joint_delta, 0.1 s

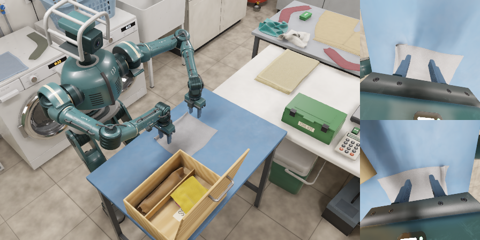R joints 83 -8 -102 84 85 -78 5, 352 128 861, -1 0 -100, -100 2 1, 47. L joints 81 81 -101 118 79 -73 -51, 351 367 861, 0 0 -100, 100 -1 0, 46. Torso joints 398. Base. Camera 1146 -585 2084, -48 50 -72, 75 66 -4

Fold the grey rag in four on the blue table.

R498503499491497502490500 L497490503486500505497500 B500500500
